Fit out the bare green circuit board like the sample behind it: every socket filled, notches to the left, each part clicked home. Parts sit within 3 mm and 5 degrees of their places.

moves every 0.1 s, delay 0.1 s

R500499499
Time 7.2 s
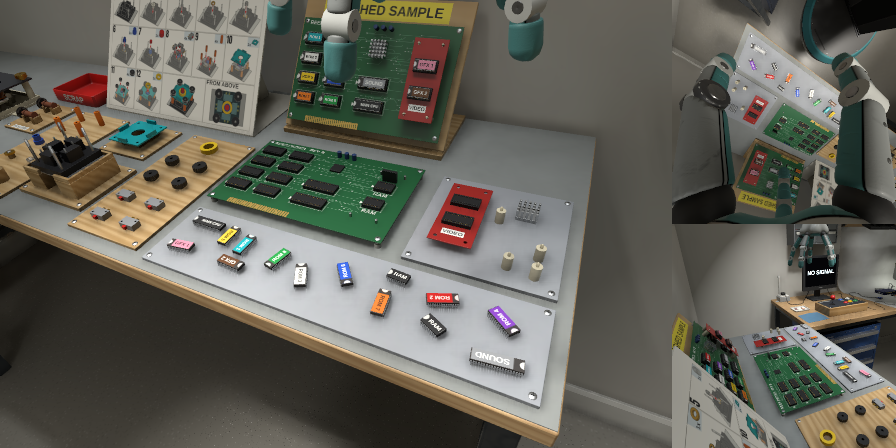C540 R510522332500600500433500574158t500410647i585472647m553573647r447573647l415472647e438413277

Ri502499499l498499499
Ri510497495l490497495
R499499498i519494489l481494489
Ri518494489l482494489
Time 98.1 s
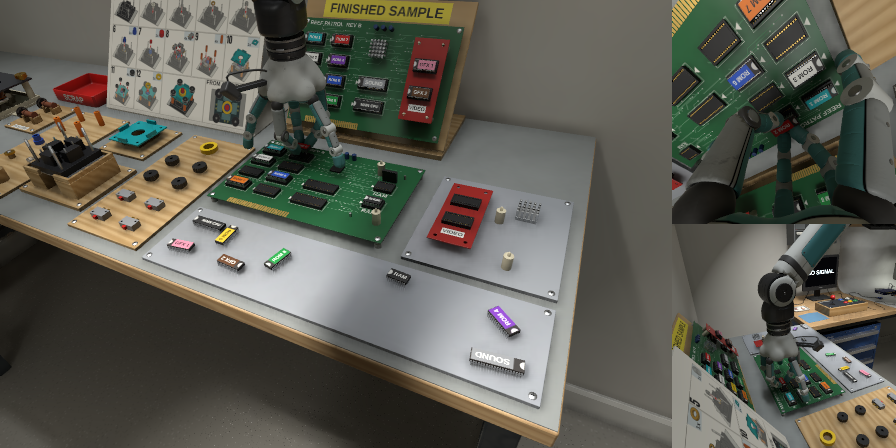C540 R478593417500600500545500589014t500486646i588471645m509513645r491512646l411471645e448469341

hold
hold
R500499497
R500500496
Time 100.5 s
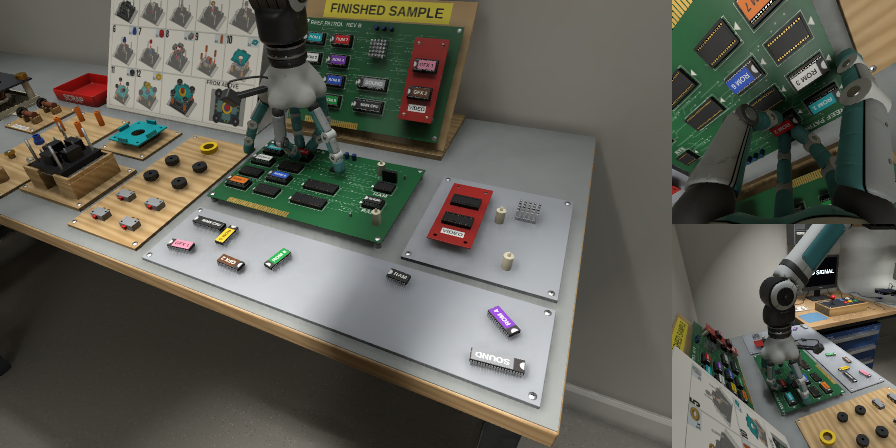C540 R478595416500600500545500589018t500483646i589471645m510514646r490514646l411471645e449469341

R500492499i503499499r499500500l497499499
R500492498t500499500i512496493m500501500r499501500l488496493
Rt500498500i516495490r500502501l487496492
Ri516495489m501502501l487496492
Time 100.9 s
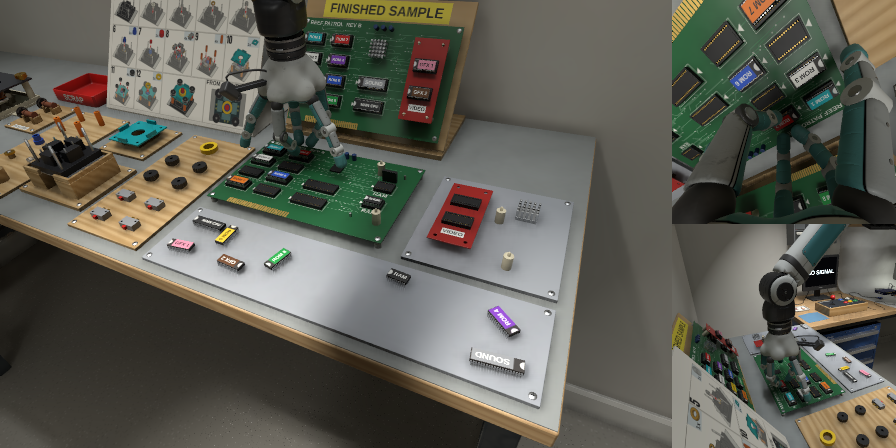C540 R478593416500600500545500589019t500482646i599468640m510514646r489514646l402468640e448468340

Rt500499501i512496491r499501501l488496491
Ri508498494l490497492
Ri504499496l495499496
hold
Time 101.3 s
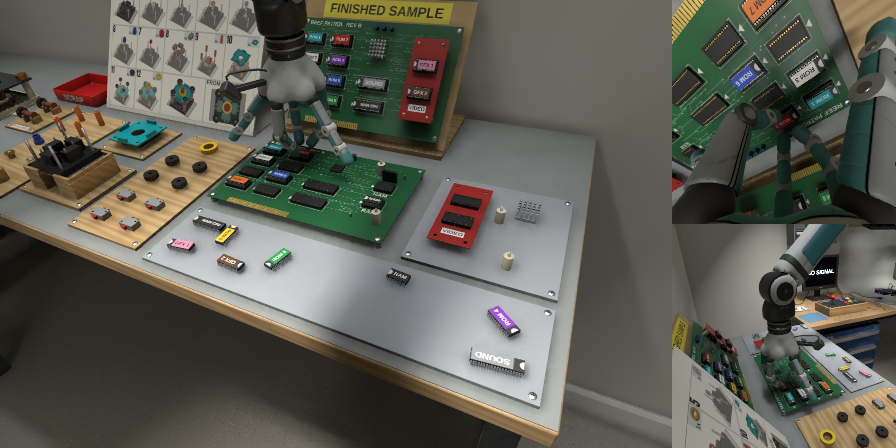C540 R478593416500600500545500589022t500481647i611464631m511515646r489515646l391464633e448468340

Ri503499497l496499496
Ri502499498
R499499498t500504500i504499496m498497500r502498500
R498499496t500505500i503499497m497496500r503496500
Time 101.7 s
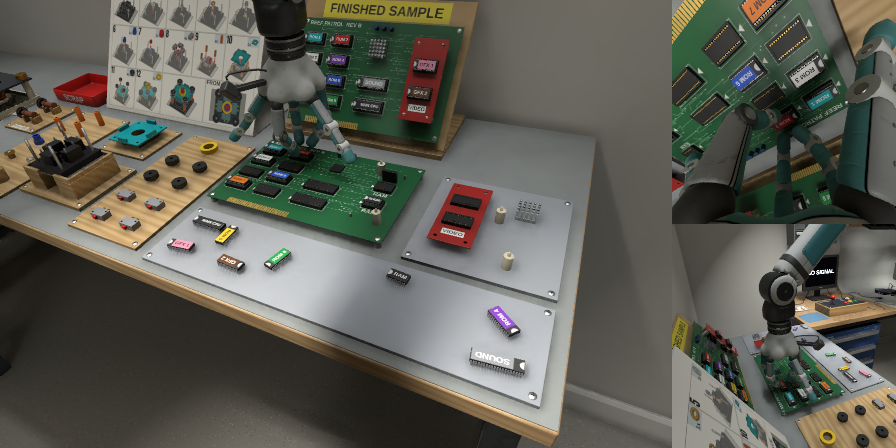C540 R478593416500600500545500589022t500481647i610464632m511515647r489515646l388464630e448468340

R497499494t500502499m499499500r501499500
R496499494t500503498i502499498m499498499r502498499l503501502
R497499495t500501500i503499497m499499500r501499500l500499500
R499500497t500502499i502499498m499498499r501499499l501500501
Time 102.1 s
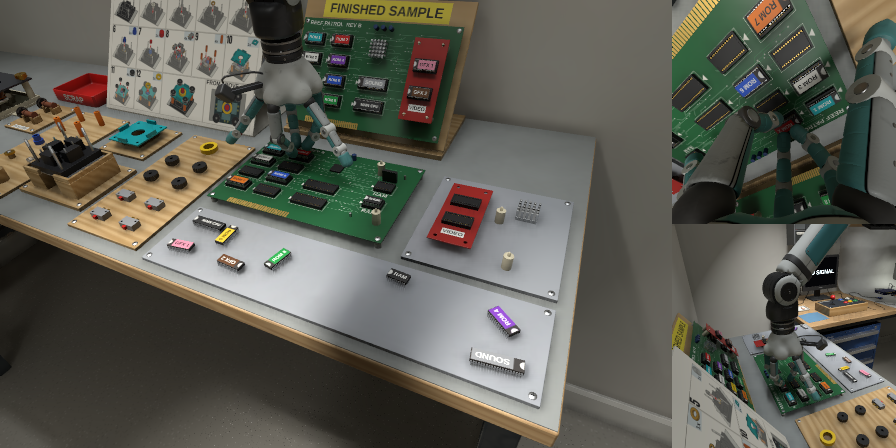C540 R476593415500600500545500589014t500486646i610464632m509513646r491512646l389464630e448466340

R499502497t500501500i501500499l502501502
R499503498i500500499r501499499l505502504
R499504498t500501500i499500500l505502504
R499507497
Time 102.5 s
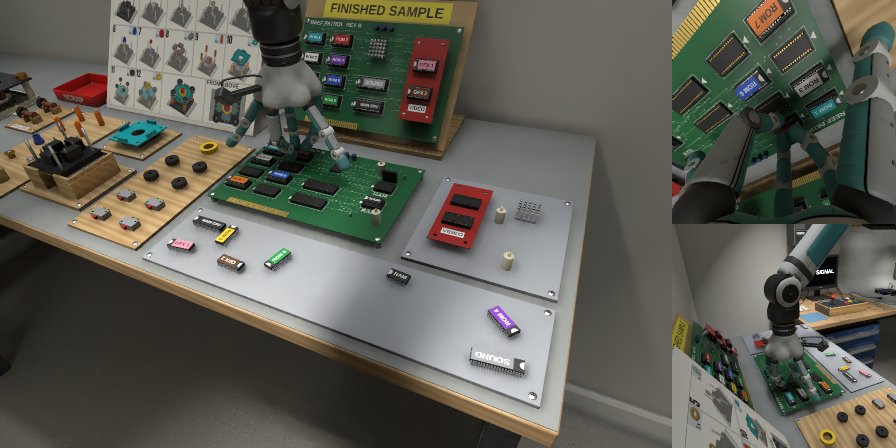C540 R476594414500600500545500589010t500487646i607465635m508510645r492511645l392465633e448466340

R499510495l502501502
R498513493
R498514493i504499497l501500501
Rr500502502
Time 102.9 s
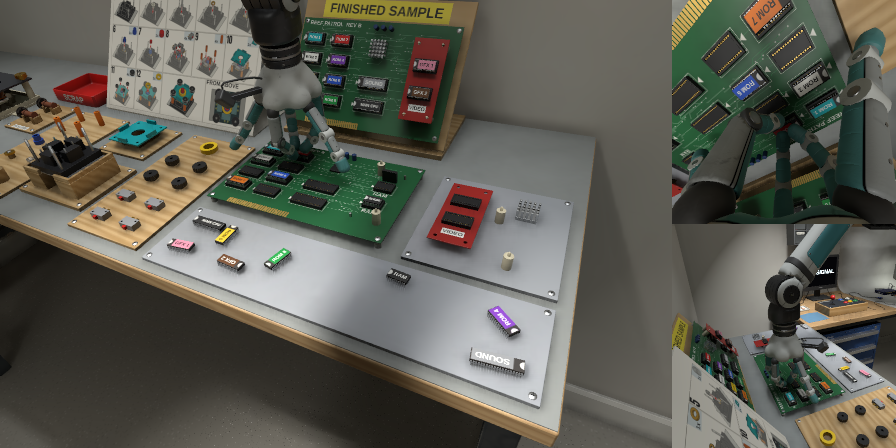C540 R476595415501600502545498589008t500488646i605466636m508509643r492509643l394466635e448467340

hold
hold
R497513492
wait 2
R497515492
R497517491
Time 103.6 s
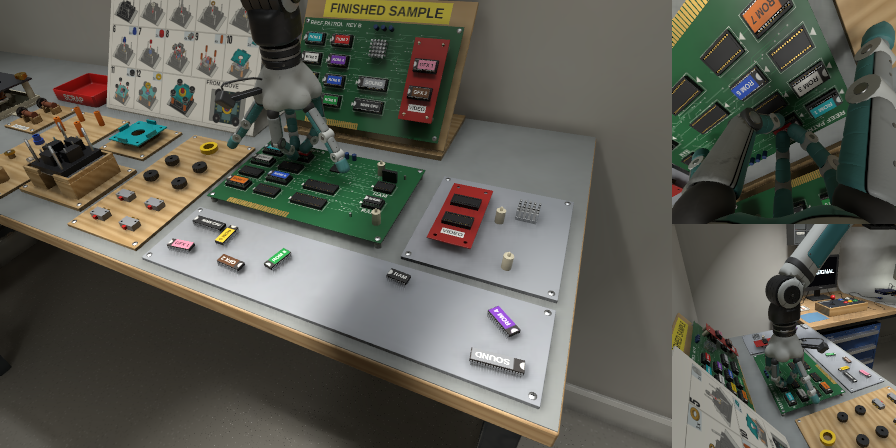C540 R476595415501600502545497589008t500488646i609465633m508508643r492509643l394465635e448467340

R497518490
R497519490
hold
hold
hold
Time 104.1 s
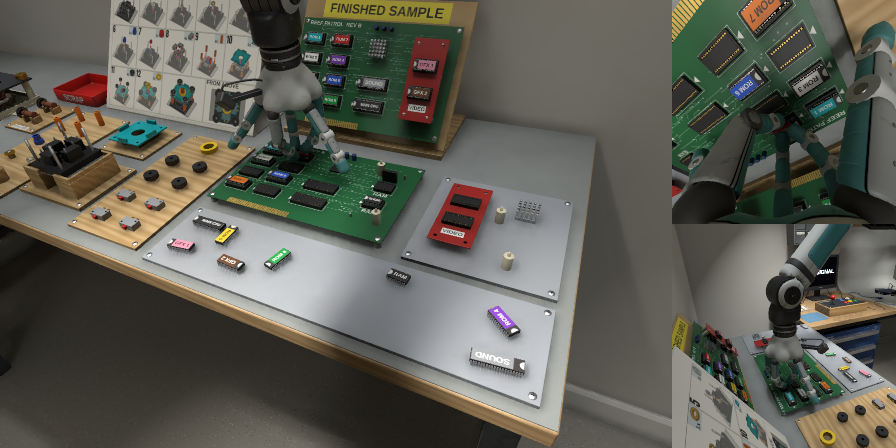C540 R476595415502600503545497589008t500488646i609465633m509508643r492508643l394465635e448467340

R496519489
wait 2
R496507490
R497494489t500496500i501500499m502506503r498506503l498500499
R502474490498503501500t500489501i503499497m506509503r494509503l495499496
R512457491499508501500t500485501i504499496m508511502r492511502l494498495
